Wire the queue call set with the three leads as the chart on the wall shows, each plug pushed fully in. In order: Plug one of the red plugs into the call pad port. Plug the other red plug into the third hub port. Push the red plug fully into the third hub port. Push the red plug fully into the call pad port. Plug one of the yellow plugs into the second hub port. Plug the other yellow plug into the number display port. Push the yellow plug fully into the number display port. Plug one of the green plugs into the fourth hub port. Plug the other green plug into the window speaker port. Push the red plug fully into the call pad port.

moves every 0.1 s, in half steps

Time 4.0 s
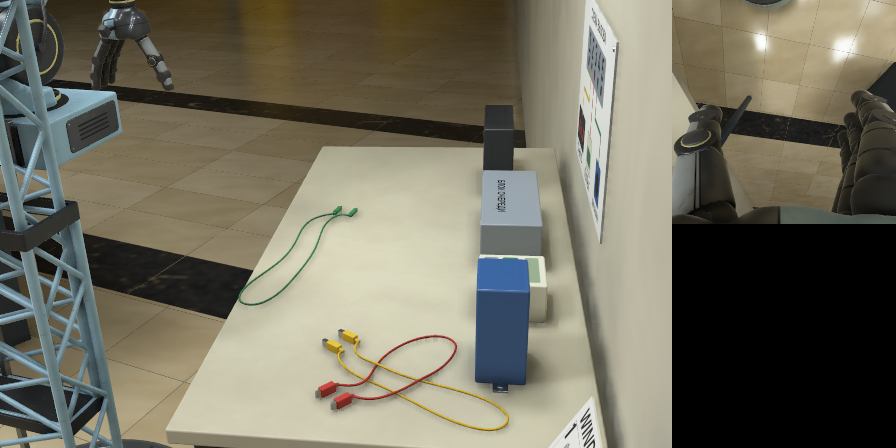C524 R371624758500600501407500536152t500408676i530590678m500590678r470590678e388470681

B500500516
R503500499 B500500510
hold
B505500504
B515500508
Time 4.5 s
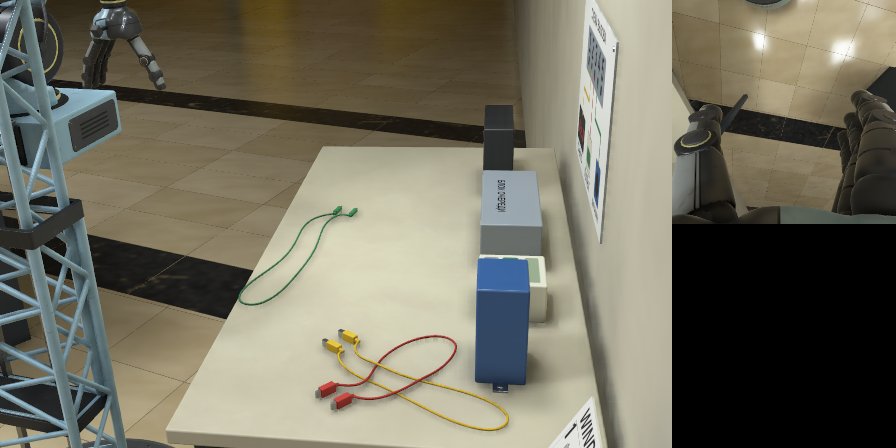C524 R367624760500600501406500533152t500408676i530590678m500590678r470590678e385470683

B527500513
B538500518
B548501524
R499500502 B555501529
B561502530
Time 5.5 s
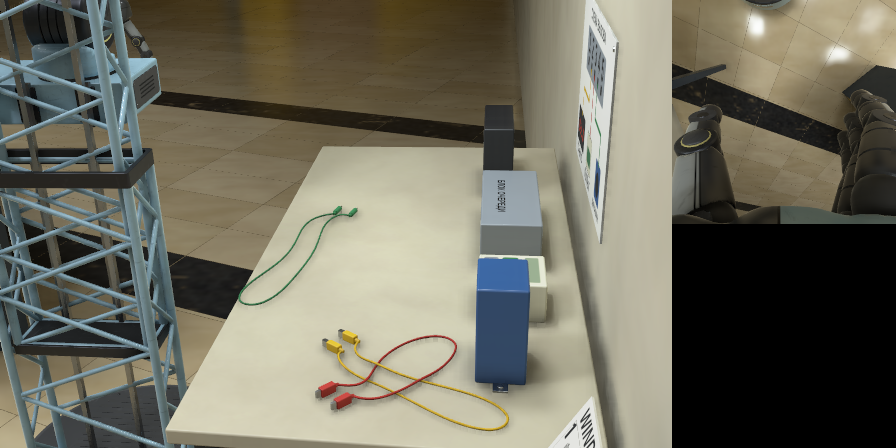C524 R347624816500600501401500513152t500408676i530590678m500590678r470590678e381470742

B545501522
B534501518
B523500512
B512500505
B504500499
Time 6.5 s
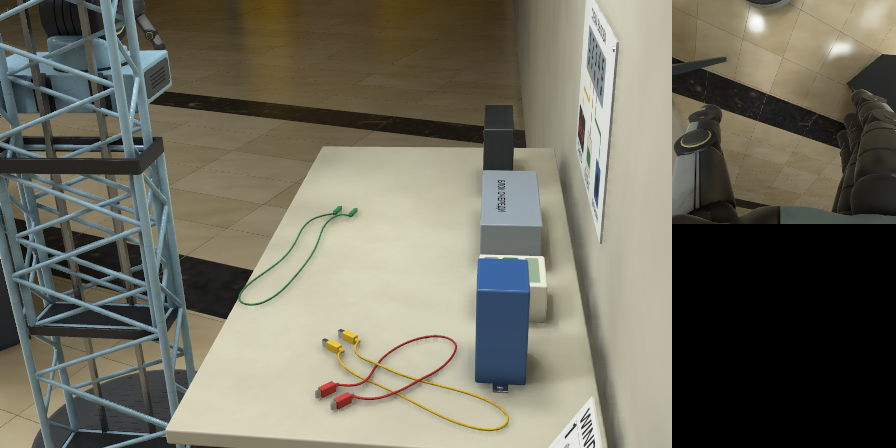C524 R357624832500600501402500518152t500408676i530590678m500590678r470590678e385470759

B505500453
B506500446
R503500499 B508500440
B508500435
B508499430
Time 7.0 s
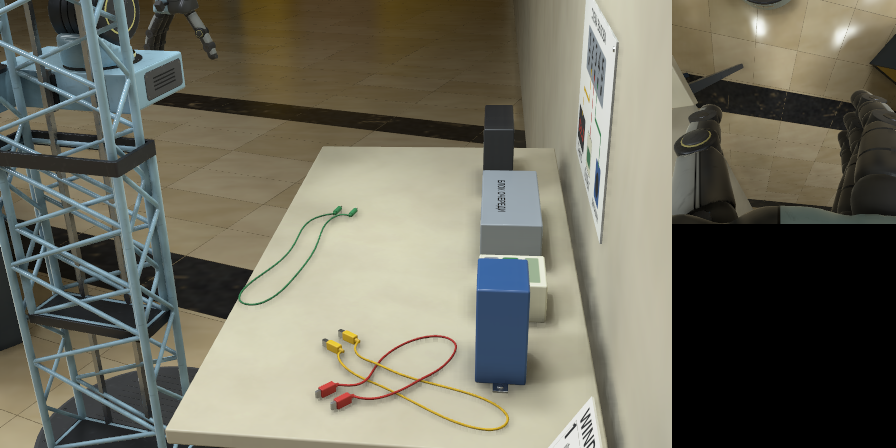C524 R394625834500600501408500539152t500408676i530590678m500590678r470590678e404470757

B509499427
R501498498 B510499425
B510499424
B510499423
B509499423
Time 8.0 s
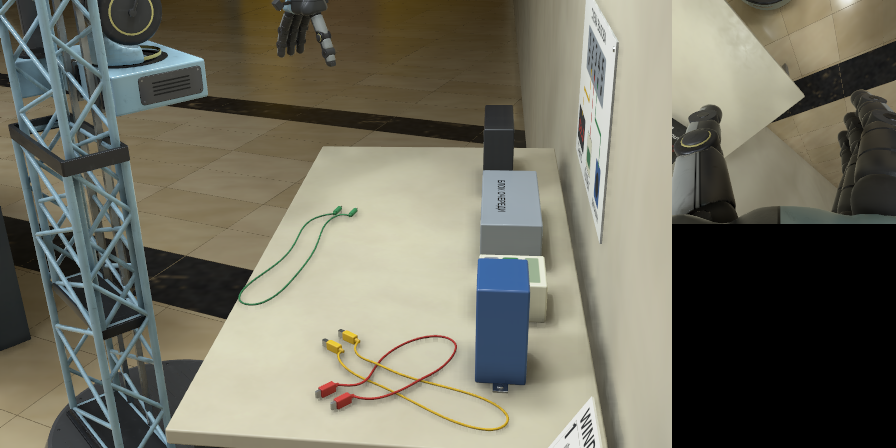C524 R481624805500600501443500582152t500408676i530590678m500590678r470590678e449470733

B507500442
B506500449
R499500502 B505500455
R499500502 B505500461
B504500469
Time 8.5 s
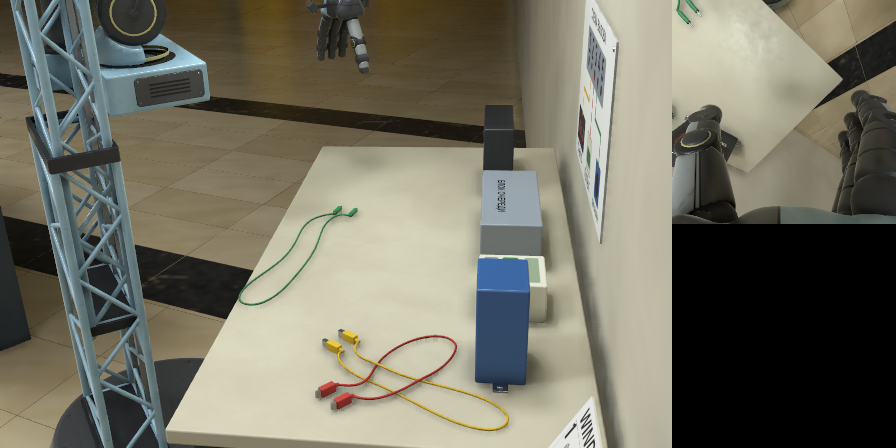C524 R504624786501600501458500591152t500408676i530590678m500590678r470590678e460471721

B503500478
R497500501 B502500486
R496500502
hold
R499498502
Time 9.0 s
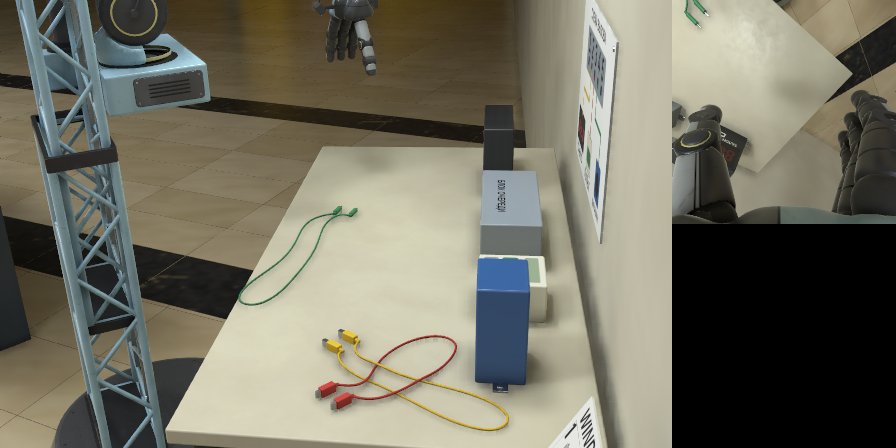C524 R507624782501600500462500592152t500408676i530590678m500590678r470590678e462470717

hold
hold
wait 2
Ri500505498r500505498
Ri500516492r500516492
Ri500522488r500522488
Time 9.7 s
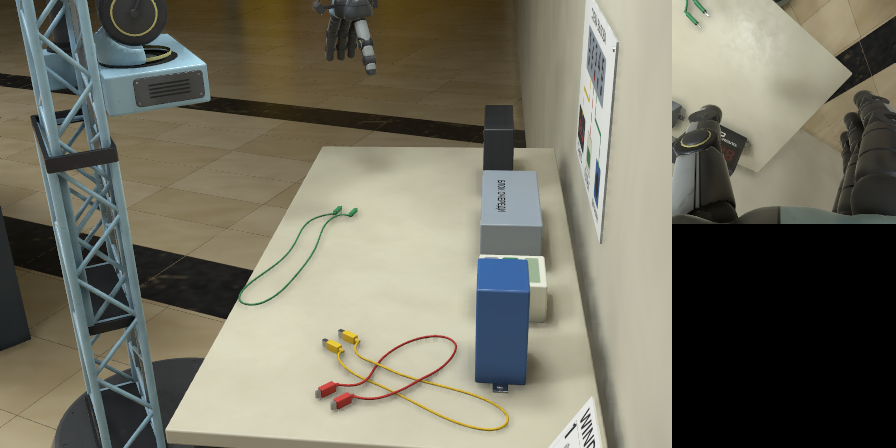C524 R507624782501600500461500592152t500408676i530596676m500590678r470596676e462470717

Ri500522486r500522486
Ri500516489r500516489
Ri500512491r500512491
Ri500508494r500508494
Ri500505496r500505496
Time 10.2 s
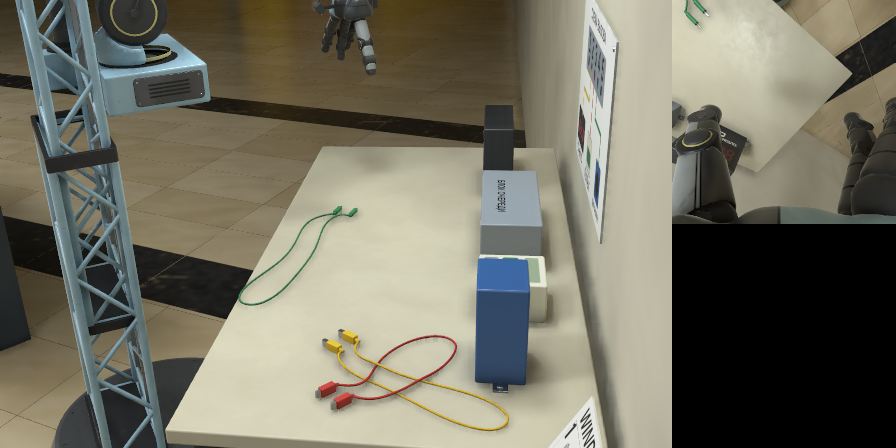C524 R507624782501600500461500592152t500407676i530622659m500590678r470622659e462470717

R499498497t500502500m500499500
R505492479498510499500t500505500m500495500
R511486452495520497500t500508500m500492500
R516488424492530497500t500509500m500491500
R521496401489538498500t500510500m500490500
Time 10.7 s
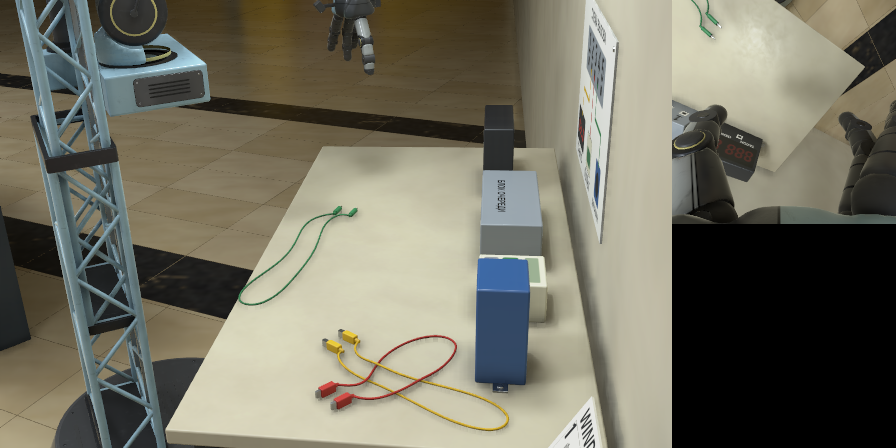C524 R509622772502600497475503597143t500416676i530624657m500582679r470624657e459467715

R522506392488540499500t500509499m500490499
R524510390488538499500t500507499m500490499
R519512390487536501500t500506500m500490500
R518512391489536502500t500506500m500490500
R518516391490536500500t500507500m500489500
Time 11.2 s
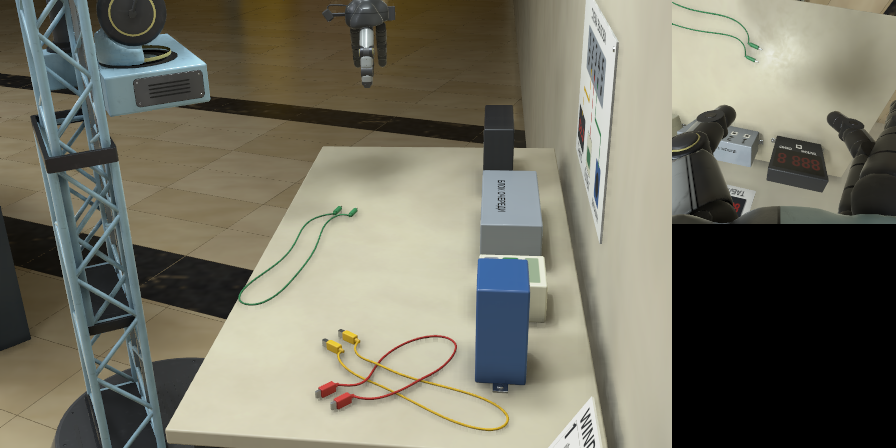C524 R515625742499599487511513599116t500427676i530624657m500565678r470624657e458466709

R516518390488536499500t500508500m500489500
R514518391488536499500t500508500m500489500
R514516391488534499500t500509500m500489500
R512518390490534500500t500509500m500488500
R512520390490534500500t500509499m500488500
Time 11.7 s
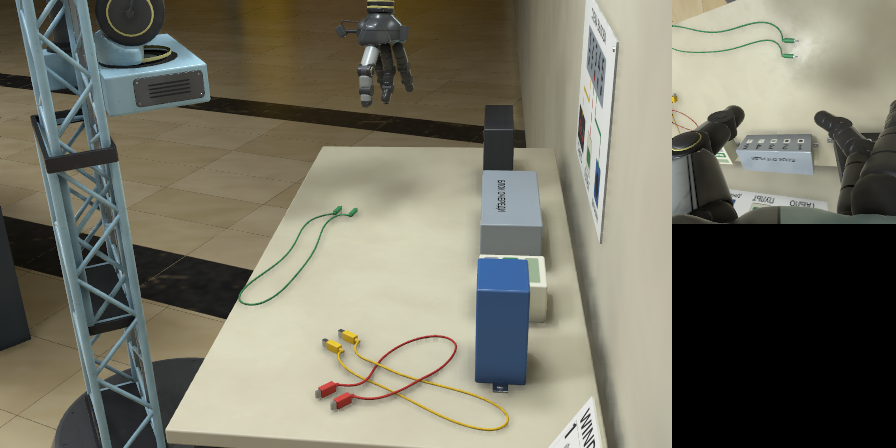C524 R519630712493598480543521588087t500438676i530624657m500548678r470624657e462467704

R509520390488534499500t500509499m500488500
R506518391488534499500t500509500m500488500
R506520391490534500500t500509500m500488500
R506520391490534500500t500510500m500489500
R503522389488534499500t500511500m500489500
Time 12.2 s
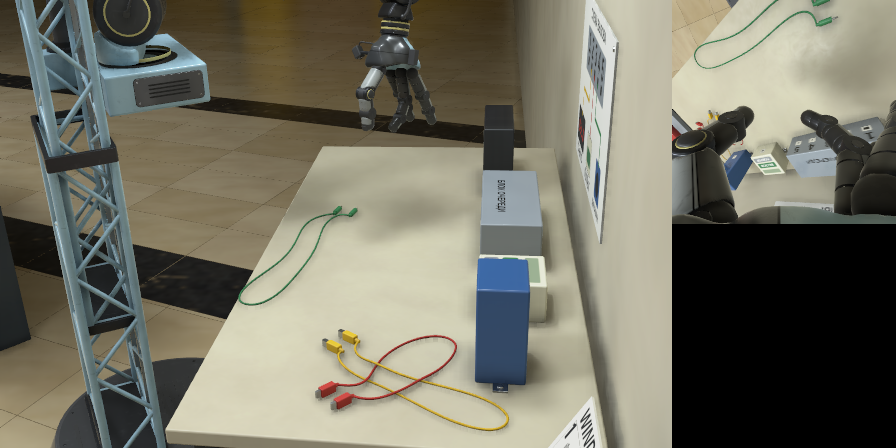C524 R520635681485596475569528566057t500451676i530624657m500530678r470624657e469472697

R500522389488534499500t500512500m500490500
R499522391489534498500t500512500m500495500
R500522389489534498500t500512500m500496500
R497522390489532498500t500512500
R496522391488532497500t500512500
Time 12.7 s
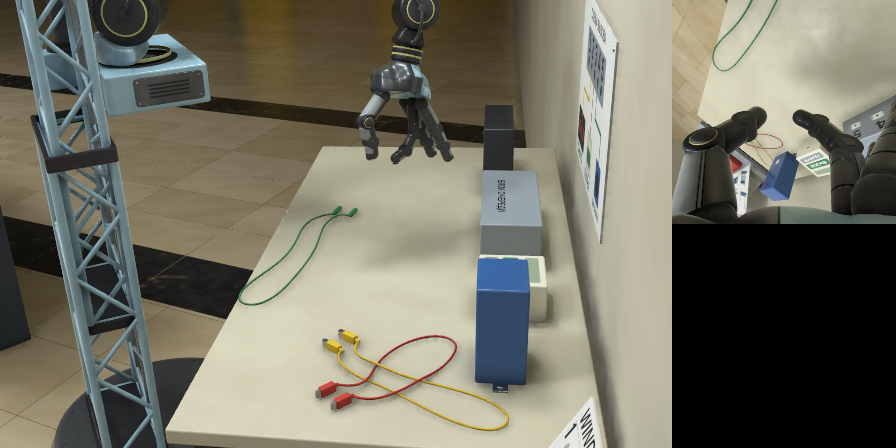C524 R520641650477593473587532538030t500467676i530624657m500521678r470624657e478479689

R494524392488532497500t500502500m500496499
R494524392488530497500t500508497i500496503m500484494r500496503e532536459
R492524391487530498500t500502500i500501500m500501500r500501500
R489524391488530497500t500504501m500505502
R488526393488530497500t500502501m500508503
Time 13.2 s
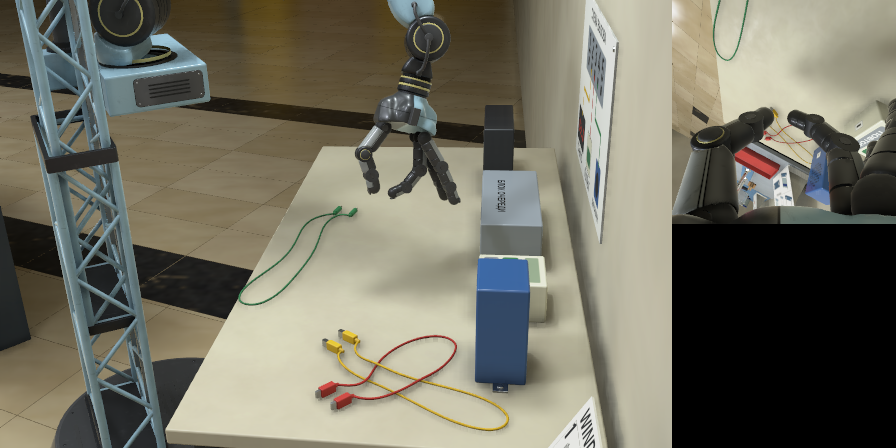C524 R518648620470591471594533506018t500475675i530623658m500517677r470623658e487489678

R487526390486530495500t500504499i500500501m500494498r500500501
R486526392486528495500t500502500i500501500m500501500r500501500
R484526392486528495500
R482526391485530494500
R482528394485528494500
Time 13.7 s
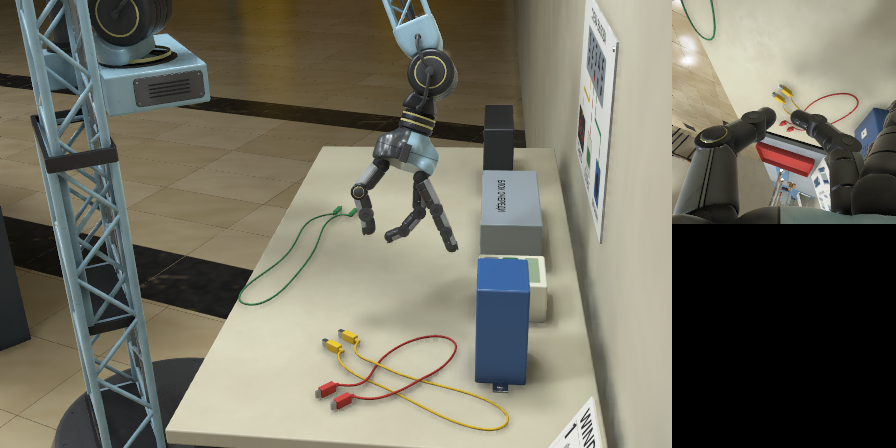C524 R514655590465588470593528475018t500478676i530624657m500519678r470624657e494502665

R481530396485528494500
R480530394485528494500
R478532393483528493500
R477532395481528492500
R477534398481528492500
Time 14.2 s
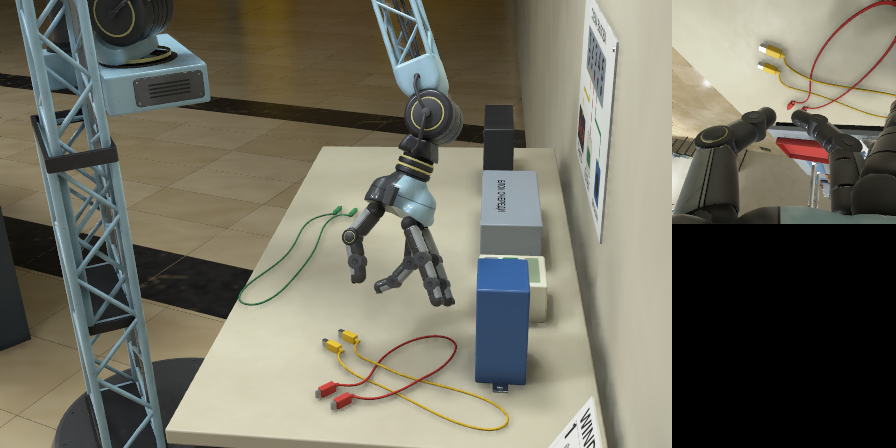C524 R508664560460586467582518446019t500478676i530625657m500520678r470625657e500519651

R477536398481528492500
R477540398481528489500
R479542403481530489500
R484542419482526490500
R494540438484520492500
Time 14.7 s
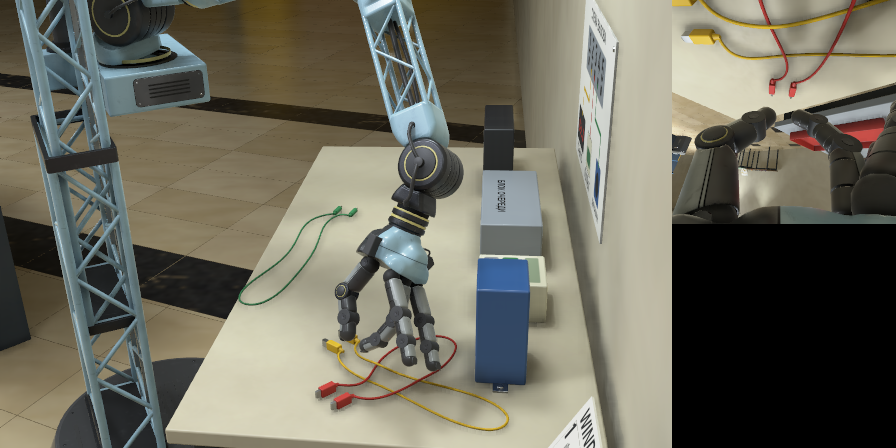C524 R502674534457583465565502424019t500478676i530625657m500520678r470625657e501539637

R498526467489512495500
R500510490
hold
hold
R496510499
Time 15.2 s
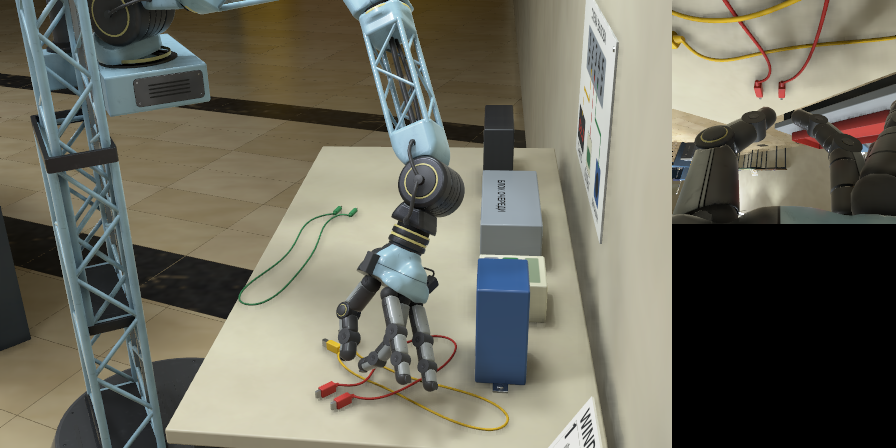C524 R502678529457583464560497420019t500478676i530625657m500520678r470625657e502544635

R491522496
R485534490501498498500
R485542487
R484540492
R492534497
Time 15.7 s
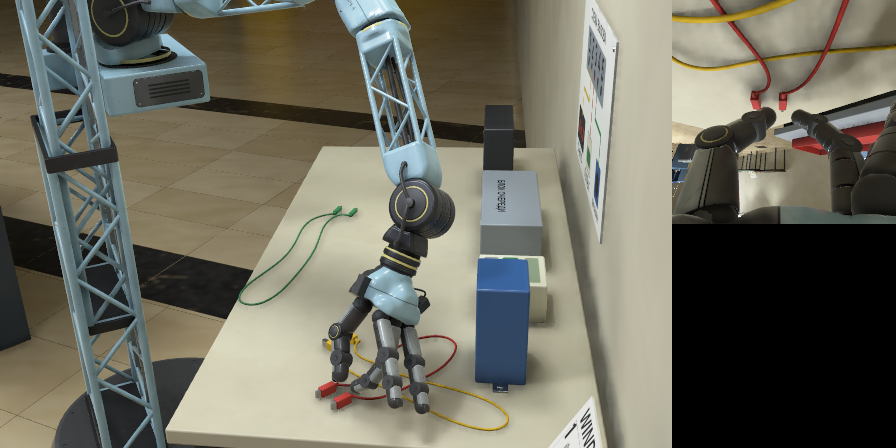C524 R498687527457583464561497421019t500478676i530625657m500520678r470625657e501550631

R498526499
R500524500
R500516500
R500510500
R499506502
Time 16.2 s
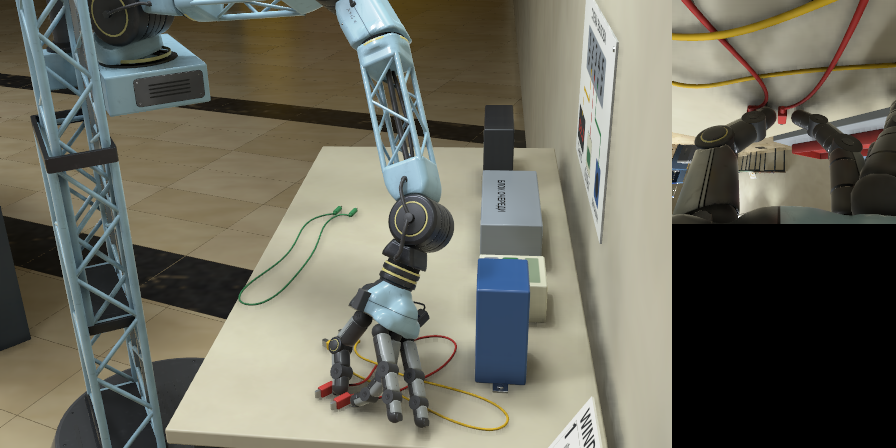C524 R498692527458583464561497421018t500478676i530625657m500520678r470625657e501555630

hold
R500506500
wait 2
Rt500503500m500496500
Rt500504500
R500506500498500499500m500495500
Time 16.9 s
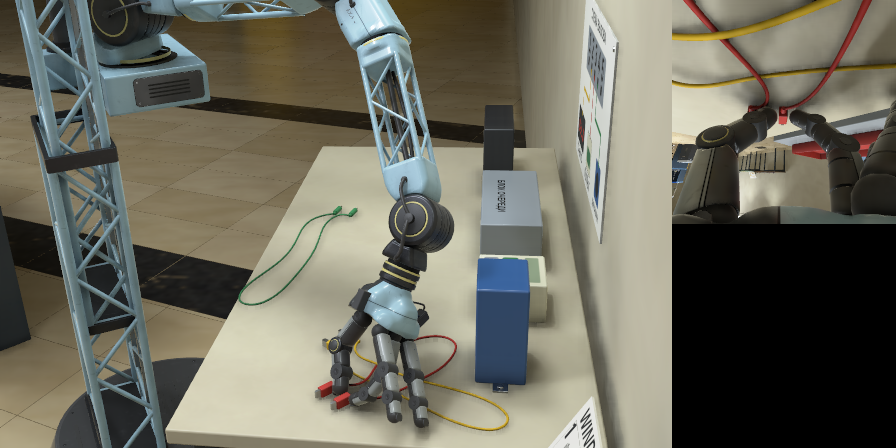C524 R498692527457583464561497421014t500480676i530625657m500517678r470625657e501555630

Rt500504500m500495500
Rt500504500m500495500
Rt500504500m500495500
Rt500506498i500498501m500490496r500498501
Rt500516493i500494505m500475487r500494505
Rt500526487i500493506m500463477r500493506
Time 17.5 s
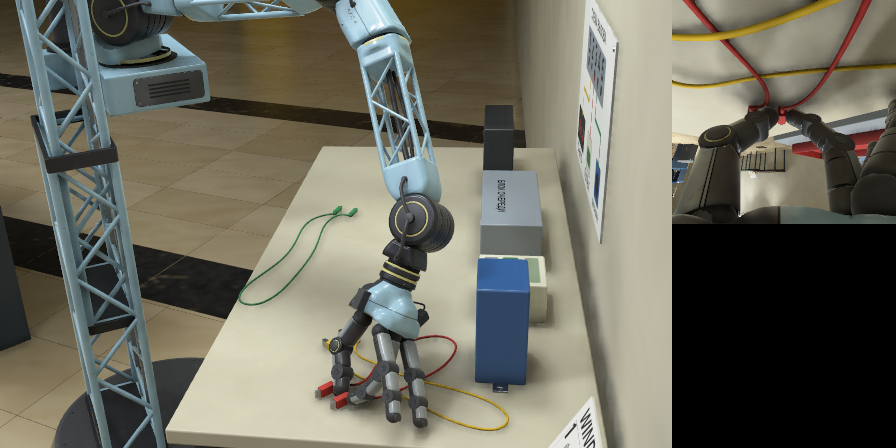C524 R498692527457583464561497421007t500482676i530622659m500512678r470622659e502555630

Rt500527486i500492506m500463476r500492506
R500500500i500492506m500462477r500492506
R500492500i500492506r500492506
R500480500t500525488i500492505r500492505
R500466500t500520491i500492505m500469483r500492505
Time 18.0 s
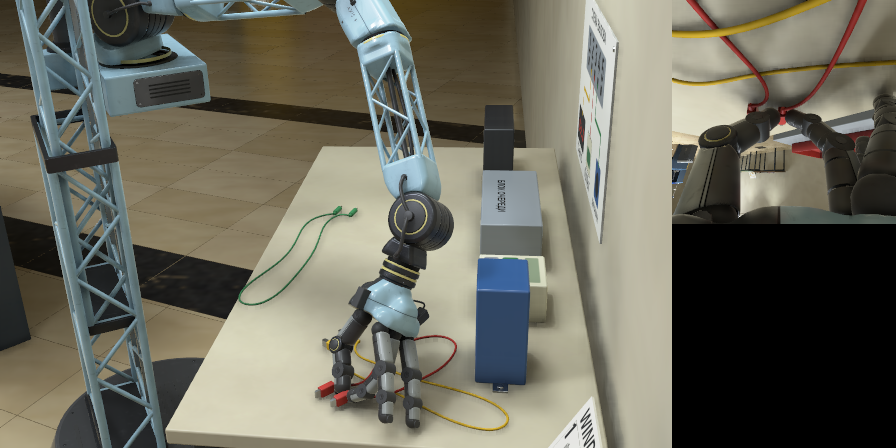C524 R498691527458583464561497421005t500483675i530610668m500511677r470610668e502553631

R500456500t500515494i500492505m500477489r500492505
R500452500t500511496i500492505m500482492r500492505
R500456500i500492504r500492504
R500462500i500494503r500494503
R500476500i500496502r500495502
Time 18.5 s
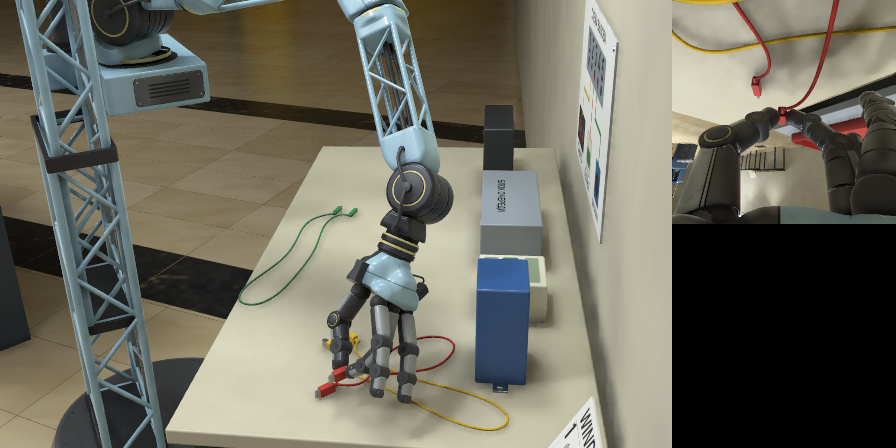C524 R498679527458583463561496421006t500482675i530598675m500512678r470598675e501544633

Ri500496502r500496502
hold
hold
R500500500i500498501r500498501
Ri500499499r500499500
Ri500486505r500485505
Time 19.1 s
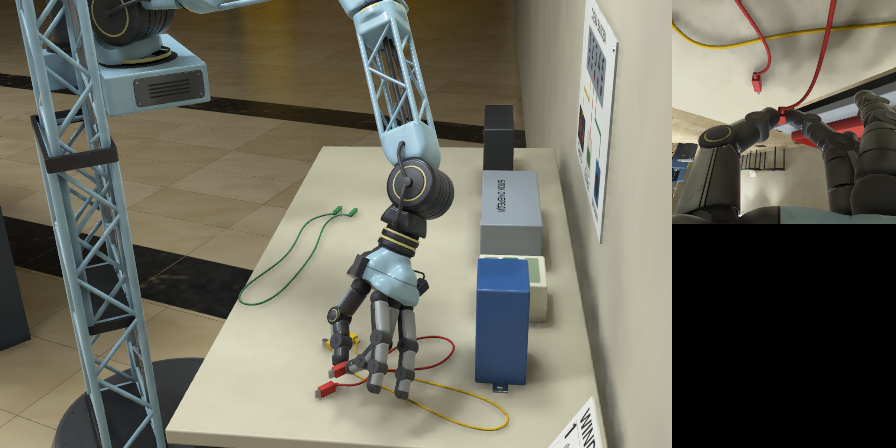C524 R498678527458583464561496421006t500482675i530593677m500512678r470593677e500543633

Ri500483506r500483506
Ri500482505r500482505
Ri500482504r500482504
Ri500482503r500482503
Ri500482503r500482502
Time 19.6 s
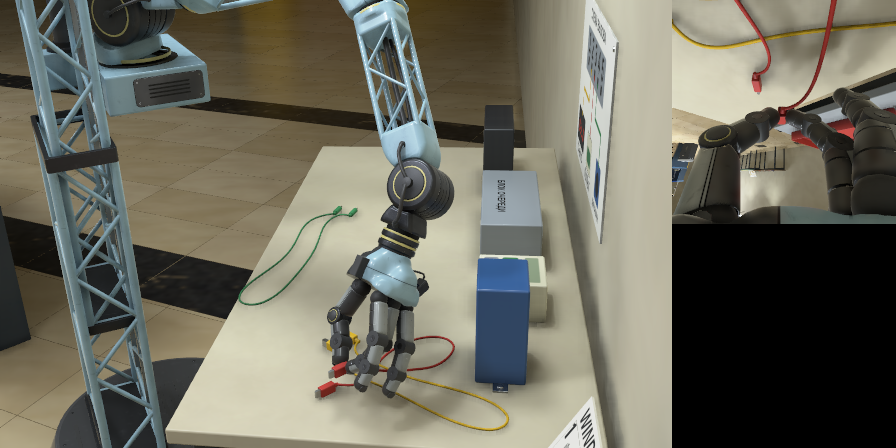C524 R498678527458583464561496421006t500482675i530567684m500512678r470567684e500543633

Ri500482502r500482502
Ri500482501r500482501
Ri500482500r500482500
Ri500482499r500482499
Rt500511498i500507497r500507498
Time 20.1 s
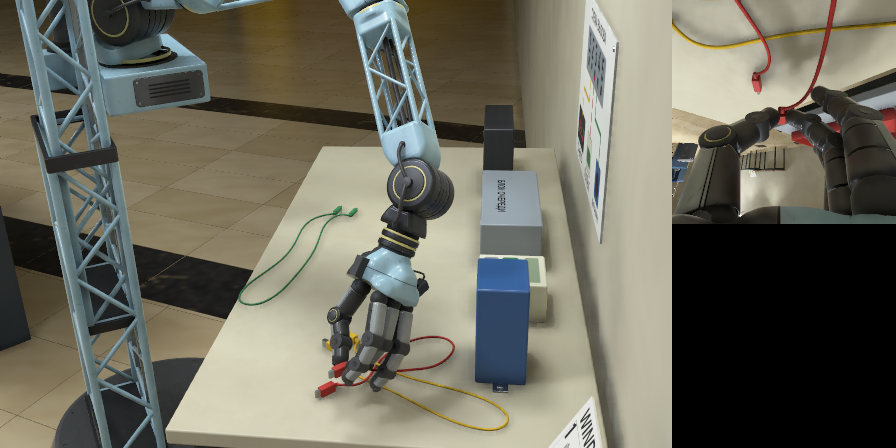C524 R498678527458583464561496421006t500482675i530539686m500512678r470539686e500543633

Rt500524489i500483497r500483497
Ri500483497r500483497
Ri500483497r500483497
Rt500519490i500487496m500477489r500483496
Rt500517492i500490496m500475489r500483495
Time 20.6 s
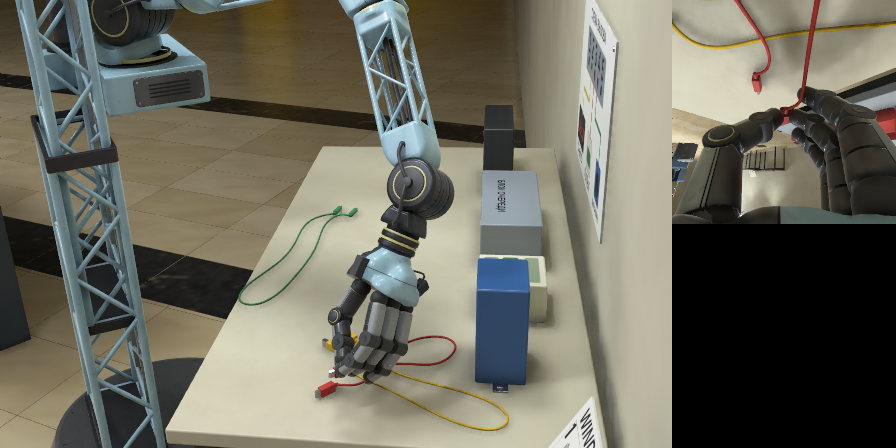C524 R498678527458583464561496421005t500487674i530524681m500516679r470521682e500543633

Ri500491497r500484494
Rr500484493
Rr500485493
Rr500485492
hold
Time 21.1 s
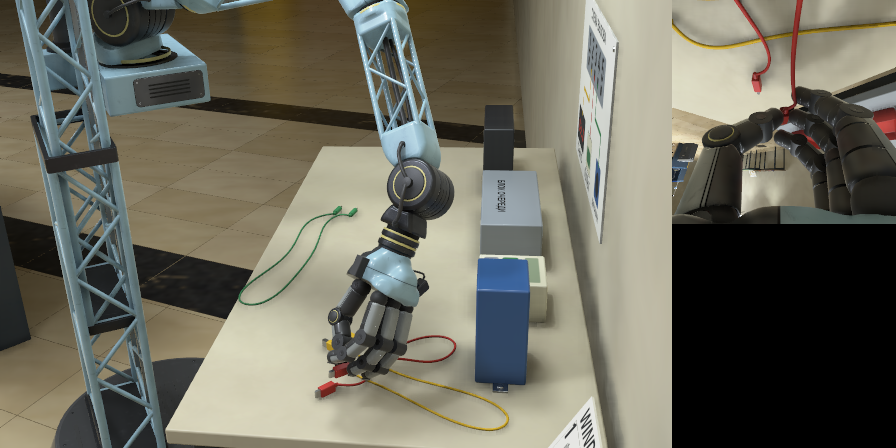C524 R498678527458583464561496421006t500487674i530517679m500516679r470495671e500543633

hold
hold
hold
hold
Rt500508498r500501498
Rt500521489r500493494
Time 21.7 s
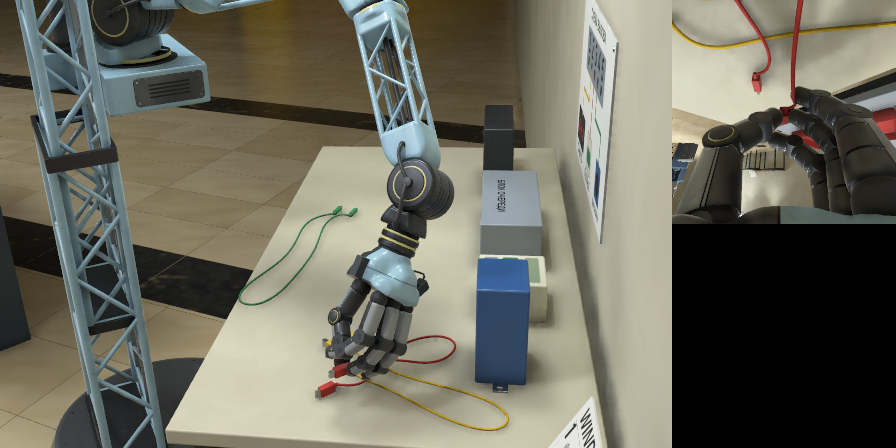C524 R498678527458583464561496421006t500486675i530516679m500515679r470490667e500543633

Rt500522488r500490492
Rr500490492
Rr500494493
Rr500497495
Rr500498495
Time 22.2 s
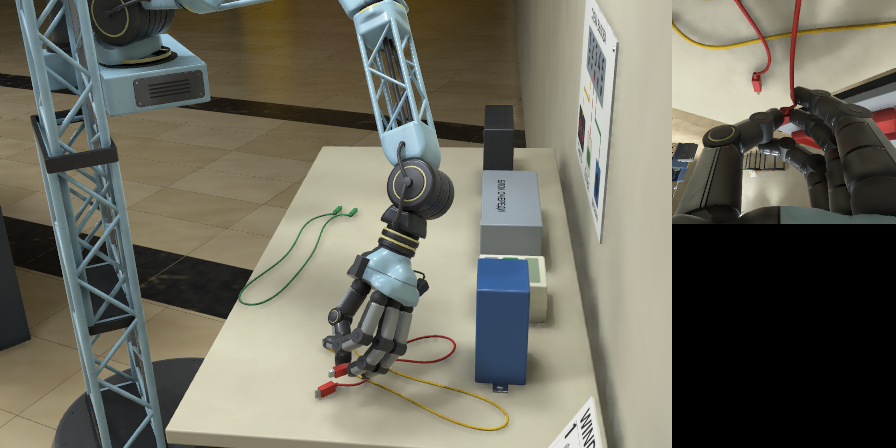C524 R498678527458583464561496421005t500488673i530516679m500517679r470479656e500543633

Rt500520490r500498495
hold
hold
hold
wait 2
Rt500511496r500502498
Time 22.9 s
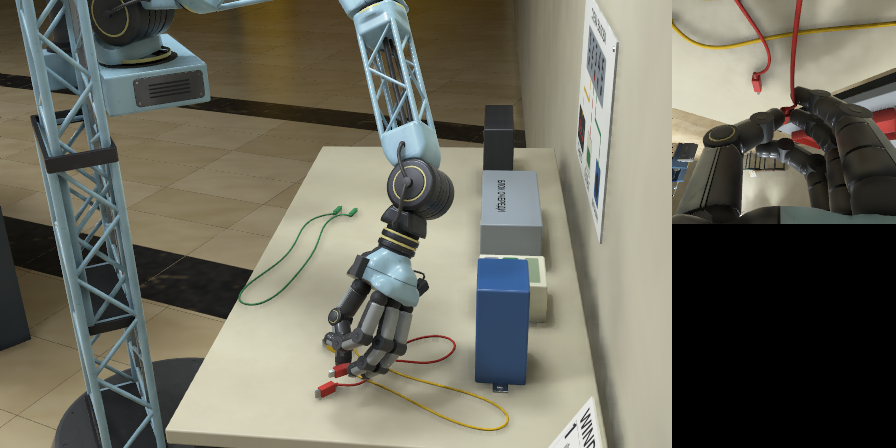C524 R498678527458583464561496421005t500489673i530516679m500517679r470477651e500543633

Rt500521488r500498495
Rr500498494
Rr500497494
Rt500521489r500498494
Rt500520489r500499494
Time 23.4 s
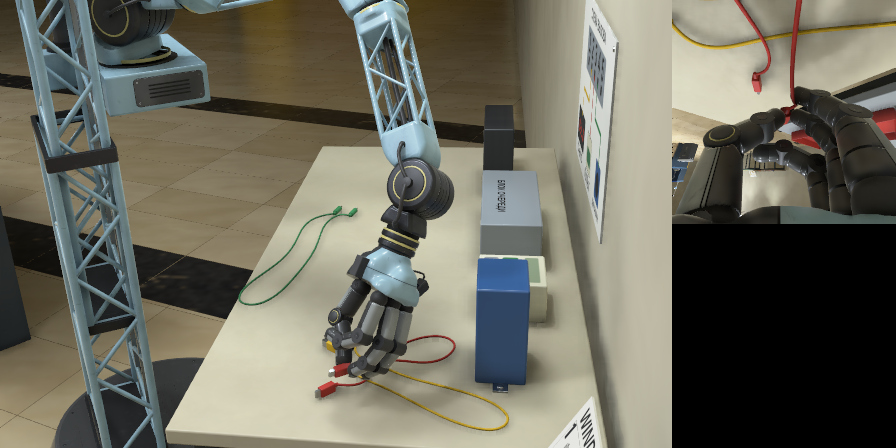C524 R498678527458583464561496421005t500490673i530516679m500518680r470475643e500543633

Rr500499495
hold
hold
R503494507495510487500
R505488513489522473500
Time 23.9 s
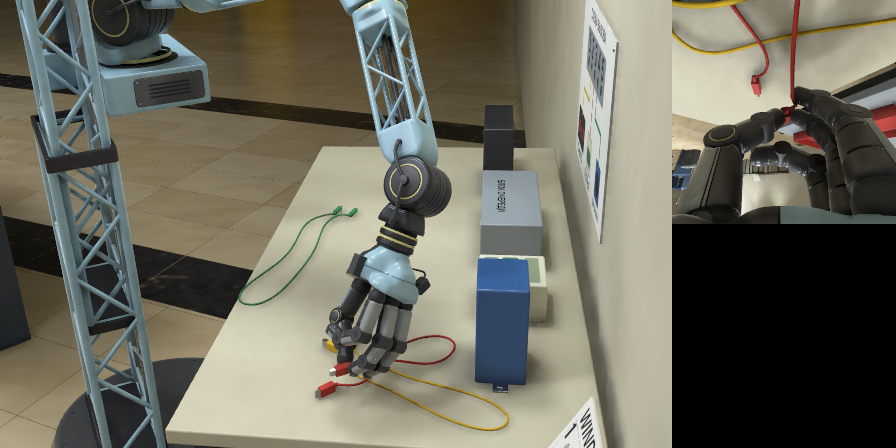C524 R498678528461585463556490418005t500490673i530516679m500518680r470474639e500542633

R507484519486530467500
R507486522486532464500
R509488526488534461500
R509490530489536459500
R510490531489538459500
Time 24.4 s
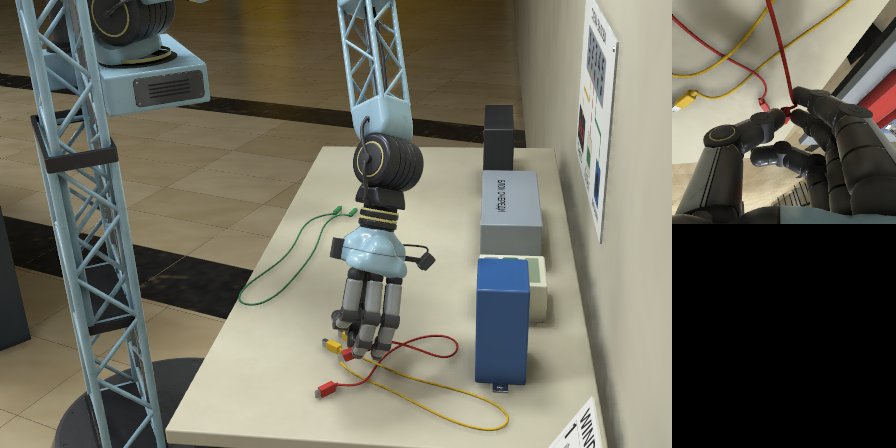C524 R501674534481591462519465408005t500490673i530516679m500518680r470474639e497528636

R512492532491540460500
R515494535493540461500
R514494536494538459500
R516494540494538459500
R516494540495540461500
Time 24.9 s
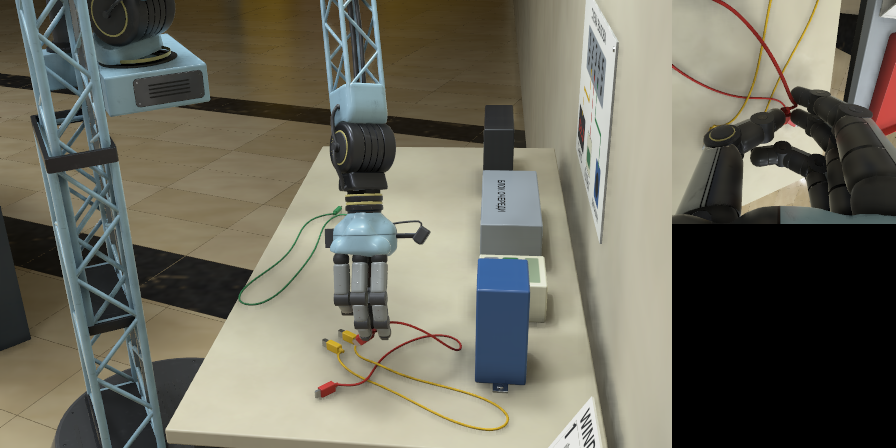C524 R506673544501591459470461413005t500490673i530516679m500518680r470474639e491516636

R519496544498540460500
R519496547498540460500
R519496547498540460500
R522498549501540460500
R522500549502540458500e434478436
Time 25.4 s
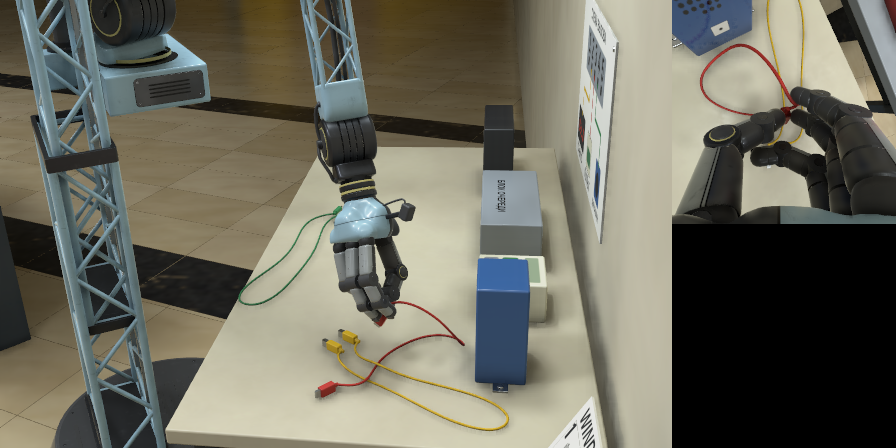C524 R512672557517587453427479434005t500490673i530516679m500518680r470474639e478506626

R524498547502538458500e437490436
R526500551504538459500e443500435
R526502551505538460500e449510439
R525504553506538458500e459520443
R526504554505538457500e468528447
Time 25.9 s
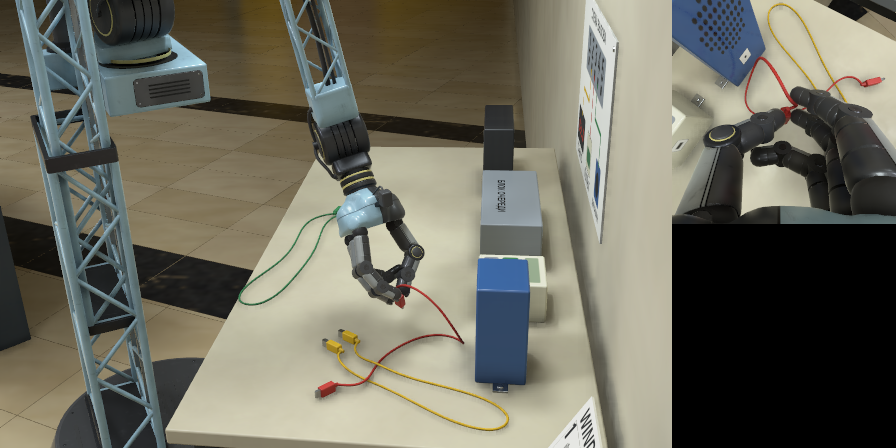C524 R519672571531579447407514466005t500490673i530516679m500518680r470474639e465506612

R527502552505538457500
R526506551508538457500
R527508550508536457500
R527508550508536457500
R526508547508536457500
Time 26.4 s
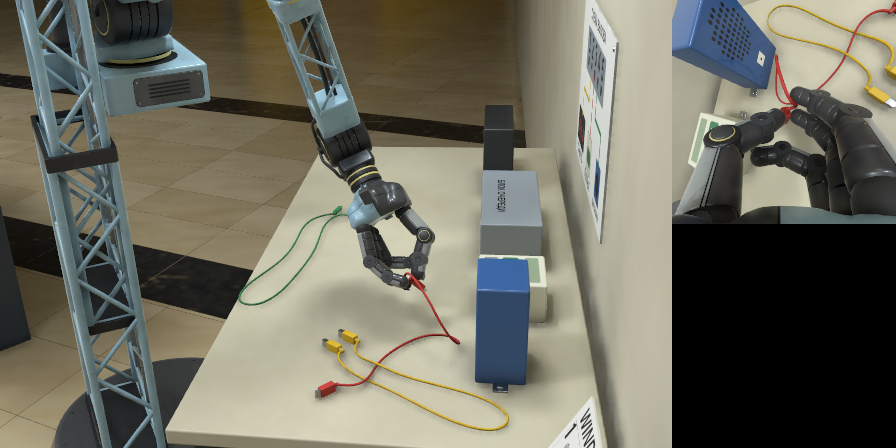C524 R526673584539568439414551502005t500490673i530516679m500518680r470474639e462518601

R526510547508536457500
R526512544508536457500
R525512541508536457500
R523514537508536457500
R522516535508534457500
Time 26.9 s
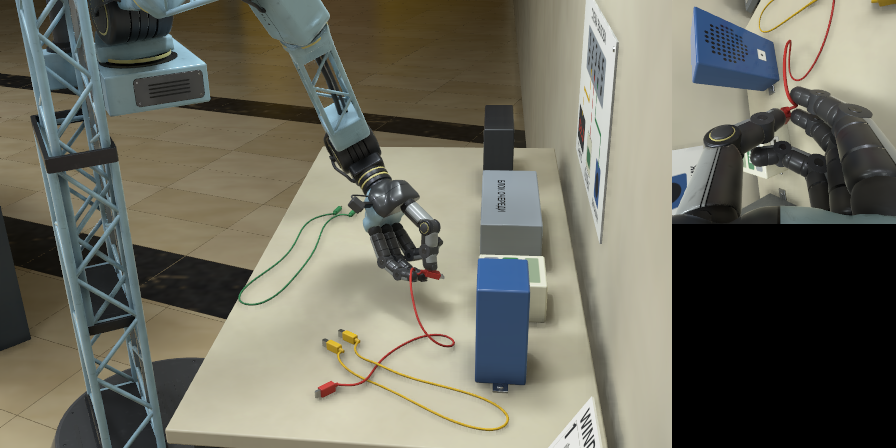C524 R533675595542557429448579532005t500490673i530516679m500518680r470474639e465537594

R525518531505534457500
R524518526504532459500
R521522522504528462500
R519520515502524468500
R512514511501514481500
